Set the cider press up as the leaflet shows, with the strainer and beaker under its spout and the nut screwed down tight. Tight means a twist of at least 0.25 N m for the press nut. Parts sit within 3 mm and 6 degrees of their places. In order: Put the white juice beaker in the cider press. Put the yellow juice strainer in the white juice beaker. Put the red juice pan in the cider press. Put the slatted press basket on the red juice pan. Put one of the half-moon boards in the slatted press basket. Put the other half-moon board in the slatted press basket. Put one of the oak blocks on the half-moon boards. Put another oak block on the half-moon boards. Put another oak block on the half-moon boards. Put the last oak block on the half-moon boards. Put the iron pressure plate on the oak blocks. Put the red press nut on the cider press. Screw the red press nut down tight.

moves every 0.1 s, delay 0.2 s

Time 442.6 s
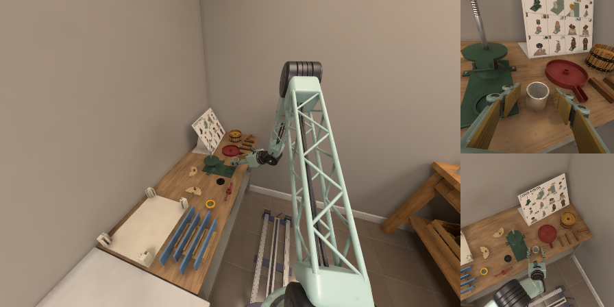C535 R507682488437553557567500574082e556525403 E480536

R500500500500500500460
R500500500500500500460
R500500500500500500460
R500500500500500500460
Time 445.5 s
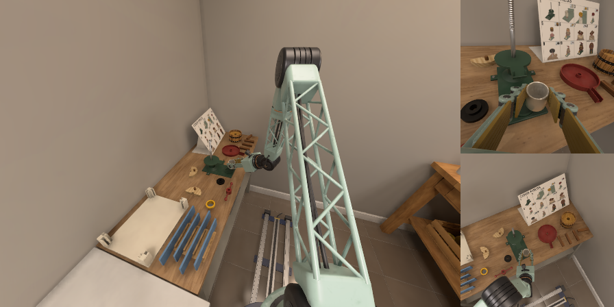C535 R497674466439553559569499573050e547513396 E480536

R499510504
hold
hold
hold
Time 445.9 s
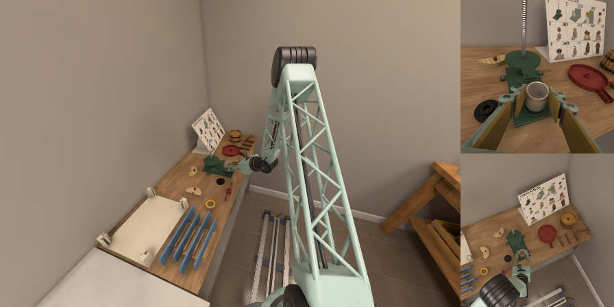C535 R494677464437553557567500574050e547515397 E480536

hold
R500501499
R500504499
R500507500
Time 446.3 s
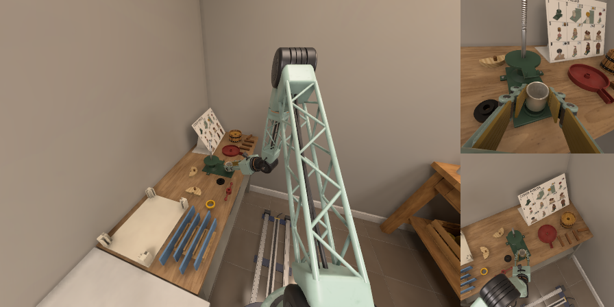C535 R494677464437553557567500574050e546515397 E480536

R500508500
R500508500
hold
hold
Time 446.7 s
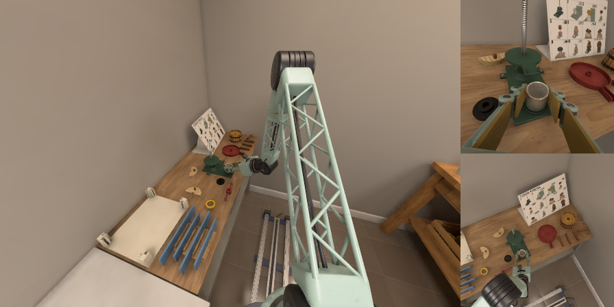C535 R494680464437553557567500574050e546518399 E480536

hold
hold
R500501500500500500520
hold
